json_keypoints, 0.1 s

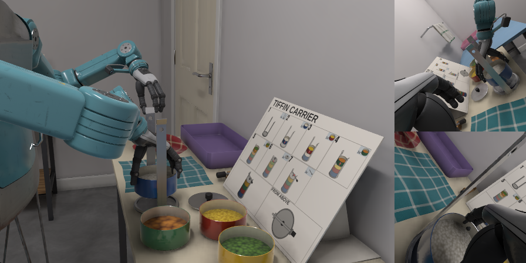R 413 127 864, -2 -4 -100, 87 49 -3, 96, tips 15 -9 123, 22 111 120, 4 109 124. L 399 385 986, 15 -21 -97, -54 80 -26, 60, tips 15 -9 125, 21 -84 125, 4 -84 125. Base. Camera 439 -757 1232, 9 96 -27, 100 -9 2
{"right": {"points": [415.2, 132.1, 984.1, 362.7, 99.2, 866.1, 463.9, 155.7, 862.2], "thumb": [15.3, -9.2, 123.2], "index": [21.5, 111.0, 120.1], "middle": [4.3, 109.5, 124.5]}, "left": {"points": [381.3, 410.5, 1101.9, 377.1, 417.3, 975.6, 420.6, 353.1, 996.2], "thumb": [15.4, -9.1, 124.6], "index": [21.1, -84.5, 125.2], "middle": [4.2, -84.3, 125.2]}, "base": [0.0, 0.0, 0.000]}

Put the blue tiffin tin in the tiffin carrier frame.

{"right": {"points": [414.9, 131.6, 960.7, 365.5, 100.6, 842.5, 460.9, 154.0, 839.2], "thumb": [13.3, 9.5, 125.3], "index": [20.2, 93.8, 124.8], "middle": [5.7, 91.7, 126.4]}, "left": {"points": [381.1, 410.5, 1101.9, 376.8, 417.4, 975.5, 420.6, 352.9, 996.3], "thumb": [15.6, -8.8, 124.6], "index": [21.0, -84.7, 125.2], "middle": [4.2, -84.4, 125.3]}, "base": [0.0, 0.1, 0.000]}
